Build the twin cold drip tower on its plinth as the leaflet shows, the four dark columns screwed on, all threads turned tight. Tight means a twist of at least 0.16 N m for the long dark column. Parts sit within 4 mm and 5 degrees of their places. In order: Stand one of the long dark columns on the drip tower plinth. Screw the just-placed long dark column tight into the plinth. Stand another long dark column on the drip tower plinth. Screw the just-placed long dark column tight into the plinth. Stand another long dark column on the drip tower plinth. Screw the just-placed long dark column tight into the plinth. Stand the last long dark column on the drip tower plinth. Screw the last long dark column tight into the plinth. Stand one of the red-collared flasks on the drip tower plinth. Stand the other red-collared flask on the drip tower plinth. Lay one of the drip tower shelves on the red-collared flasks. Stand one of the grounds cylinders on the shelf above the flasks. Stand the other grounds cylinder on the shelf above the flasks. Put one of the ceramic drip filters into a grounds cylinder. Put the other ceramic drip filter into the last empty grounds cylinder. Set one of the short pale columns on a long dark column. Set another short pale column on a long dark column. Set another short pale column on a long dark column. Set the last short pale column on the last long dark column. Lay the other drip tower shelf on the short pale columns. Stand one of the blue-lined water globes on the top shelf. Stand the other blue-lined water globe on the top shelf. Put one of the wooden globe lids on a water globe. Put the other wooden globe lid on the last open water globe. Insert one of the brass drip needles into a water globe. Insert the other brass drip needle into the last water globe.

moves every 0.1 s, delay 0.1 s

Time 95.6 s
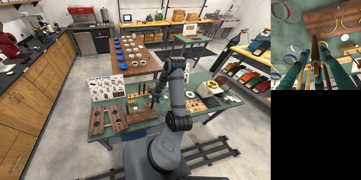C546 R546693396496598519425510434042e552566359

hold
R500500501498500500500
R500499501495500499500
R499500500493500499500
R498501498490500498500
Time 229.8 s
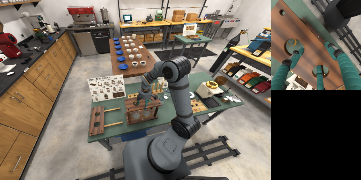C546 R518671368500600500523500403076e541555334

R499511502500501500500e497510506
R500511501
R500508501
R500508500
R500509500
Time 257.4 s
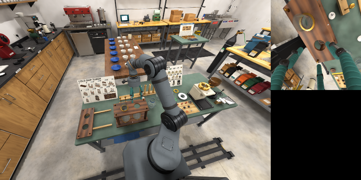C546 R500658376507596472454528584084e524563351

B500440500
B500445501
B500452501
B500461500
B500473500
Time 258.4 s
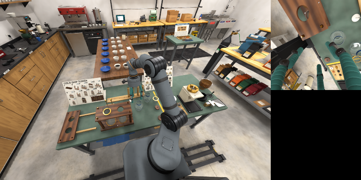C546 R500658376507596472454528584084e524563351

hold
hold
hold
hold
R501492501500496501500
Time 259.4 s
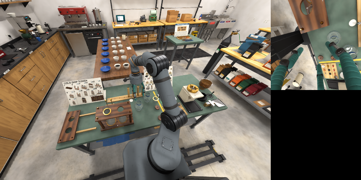C546 R507655382509597476433524570084e528562352

R526518520501482503500
R525518520502482503500
R526518520502481503500
R526517520502481503500
R525517521502482503500
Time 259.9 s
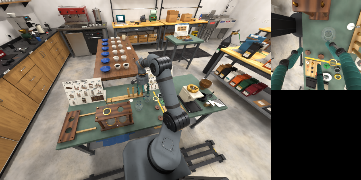C546 R521665393511598481411518542084e534566357

R525518520502482503500
R525518520502482503500
R525517520502482503500
R526517520502482503500
R525517520502482503500
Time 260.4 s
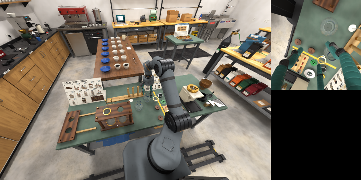C546 R534674403510599487402512513084e539571362

R525517520502482503500
R525518521503481503500
R525518520502481503500
R525517520502482503500
R525517520502482503500
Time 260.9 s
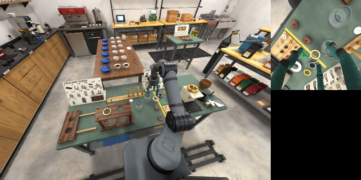C546 R549684415507600493403505475084e550581369

R525518520502482503500
R524519520502482503500
R523520519502481503500
R518523515503482503500
R512526511503484503500
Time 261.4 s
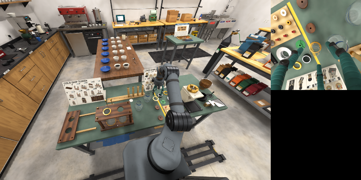C546 R562696425502600498418501443084e559593374

R507523506502487502500
R502517503501491501500
R500509501
R499503500501499500500
hold
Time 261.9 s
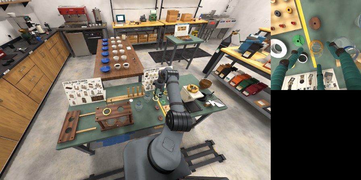C546 R563704426500600500427500432084e561599376

R500499500
hold
hold
R500510504
R500520507
R500528507e500530505
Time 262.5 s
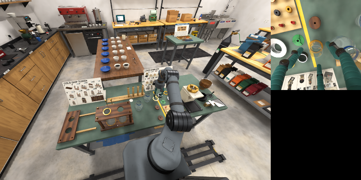C546 R563706428500600500427500432084e560603378

R500530504e500528504
R501527501
R500520500
R500511501
hold
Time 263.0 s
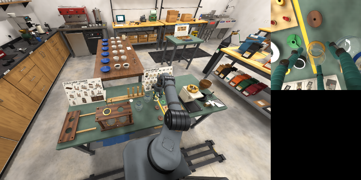C546 R563720429500600500427500432084e560615379

hold
hold
R500500500500500500465
hold
hold
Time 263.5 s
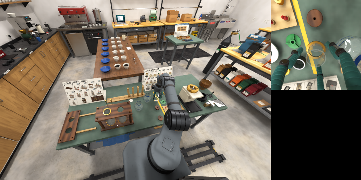C546 R563720429500600500427500432082e560615379

hold
hold
hold
hold
hold
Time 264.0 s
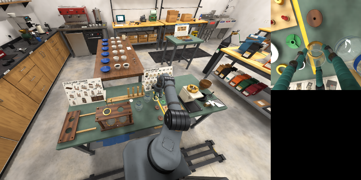C546 R564720429500600500427500432055e560615379

R500500500500500500493
R500500500500500500504
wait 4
R500490500
R500478500
R500464500
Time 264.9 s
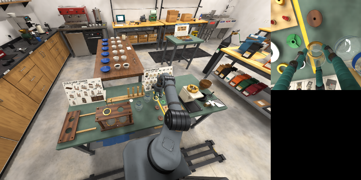C546 R564718429500600500427500432054e560613379

R499456498
R497450496
R493450492
R485454484e495462481
R478461474e492462477
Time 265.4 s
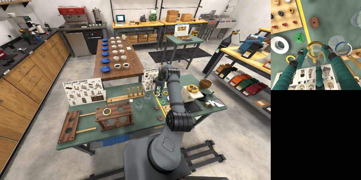C546 R561693427500600501427501432054e560593374

R472469467
R468475464
R466479463
R466480463
R466480463
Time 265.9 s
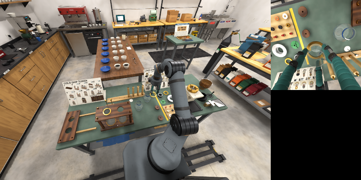C546 R544676407501600501427501432054e552570357

R465480463
R464481465
R461482467
R459483469
R457483471
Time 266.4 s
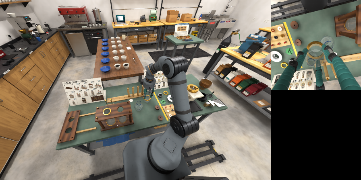C546 R523666388501600501427501432054e543558343

R456484473
R455485475
R453486477
R452487480e479500491
R451488482
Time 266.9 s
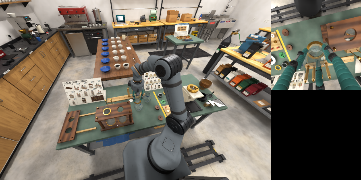C546 R499658375501600500427501432054e532554335

R451489482
R450489483
R451490484
R455495485
R461502487
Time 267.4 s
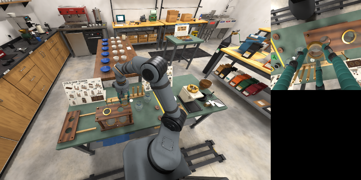C546 R472653365501600500427501432054e516556334

R475511492
R489517497
R498512499
hold
R501499500500500501500
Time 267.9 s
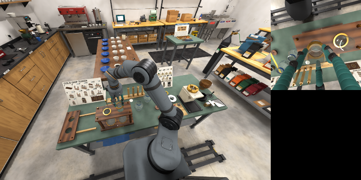C546 R465658363501600500427500432054e510559334

hold
hold
R500506501
R500511501
R500512500
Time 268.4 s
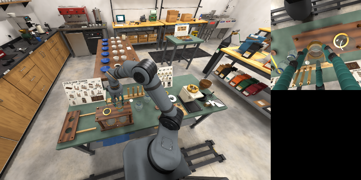C546 R465661363500600500427500432054e509560335

R500509500
R500508500
R500506500
R500504500
hold
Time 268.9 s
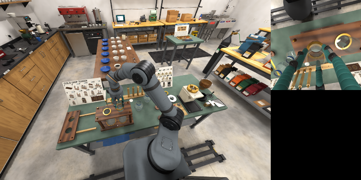C546 R465665363500600500427500432054e508561336

hold
hold
R500507500
R500514500
R501516500
R501515500
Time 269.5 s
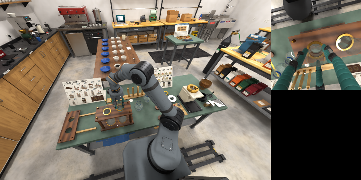C546 R465669363500600500427500432054e507563337

R500512500
R500508500
hold
R500501500
hold
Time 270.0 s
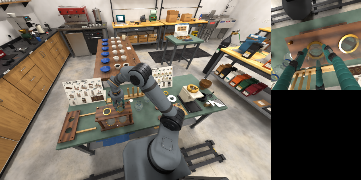C546 R465674363500600500427500432054e506565338

hold
R500501500500500500525
hold
hold
hold
hold
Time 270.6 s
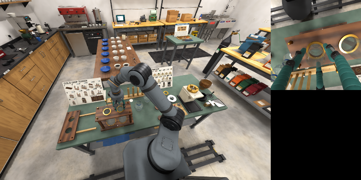C546 R465674363500600500427500432074e505565338

hold
R500496500
R500488500
R500480500
R500475500
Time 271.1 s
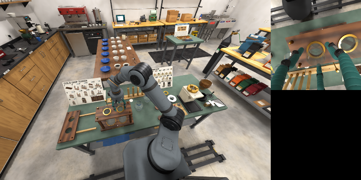C546 R465671363500600500427500432080e507563337

R500479500
hold
R500499500
hold
hold
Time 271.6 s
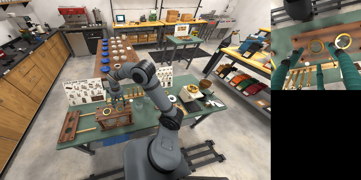C546 R465664363500600500427500432080e508561336

R500489502500501500466
R502481508
R506489523500502500500
R511503538500503500500
R512514545500503500500
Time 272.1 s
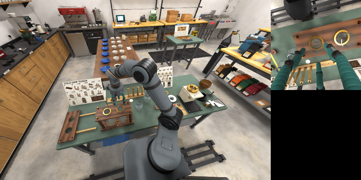C546 R467659371500600500425500434061e510561341

R512520546500503500500e499521528
R513523545e500525529
R515524545501503500500
R515525545501503500500
R515527545501503500500
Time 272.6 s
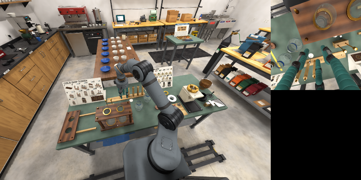C546 R474670395500600499422499438046e509574357

R515527545502503500500
R515527544502503500500
R515527544501503501500
R515528544501503501500
R513532538502503500500
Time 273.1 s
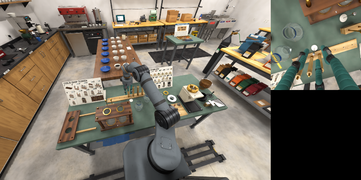C546 R483685419500600498418499443046e509592374

R509534529502502500500
R505530517502501500500
R502524508502501500500
R500513503
R499504502
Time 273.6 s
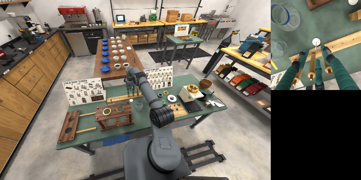C546 R487700430500600499416500445046e508607379

hold
hold
R500500500
hold
R500506498
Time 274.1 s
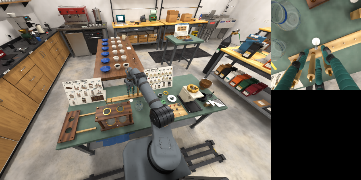C546 R486701430500600500416500445046e508607379

R498516496
R497523496
R498523498
R500517500
R500507500
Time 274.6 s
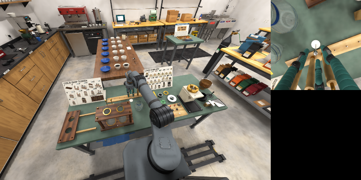C546 R486711429500600500416500445046e507613379

hold
hold
hold
R500500500500500500461
hold
hold
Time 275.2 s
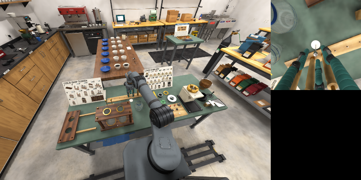C546 R485711429500600500416500445045e507613379

hold
hold
hold
hold
hold
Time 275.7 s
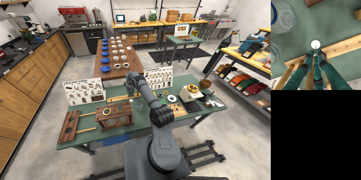C546 R485711429500600500416500445013e507613379

hold
hold
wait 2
R500490500
R500478500
R501466500
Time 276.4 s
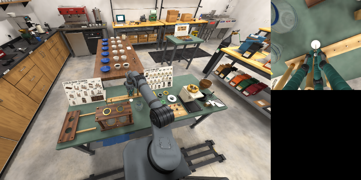C546 R485707429500600500416500445012e508609379

R501458499
R500451499e503471495
R499449497e503472493
R499449493
R496450487
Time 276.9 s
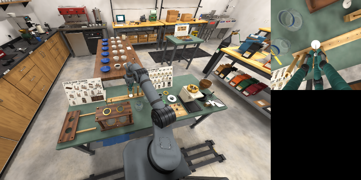C546 R485681427499600501416500445012e510592375

R493453480
R491457472
R489462465
R488467460
R487470458
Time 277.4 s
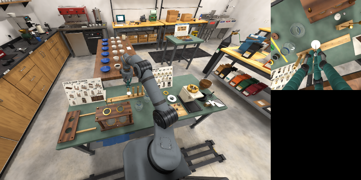C546 R481660414500600501416500445012e510576365

R487472457
R486473456
R486472456
R486472457e504482471
R486472457499500500500e505485473
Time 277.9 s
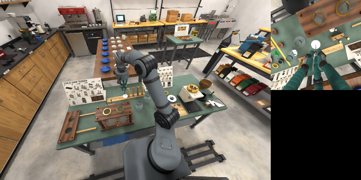C546 R473642389500600501416500445012e513558345

R487472457
R486474457
R486481458
R487489462
R492503476
